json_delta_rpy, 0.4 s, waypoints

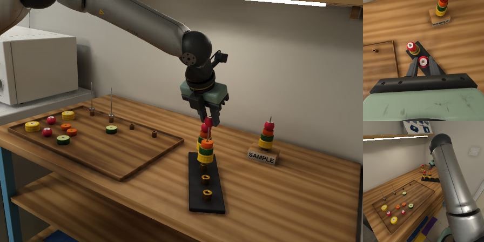R 544 -498 167, 50 -5 -87, -11 -99 -1, 27. Base. Camera -179 -795 454, 82 44 -36, 49 -86 8

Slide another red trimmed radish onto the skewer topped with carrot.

{"arm": {"position": {"x": 0.1, "y": 0.2, "z": -34.2}, "rotation": {"roll": -0.5, "pitch": 0.2, "yaw": 0.0}, "grip": 0.00}, "base": {"forward": 0.0, "left": -0.2, "turn_left": 0.0}}
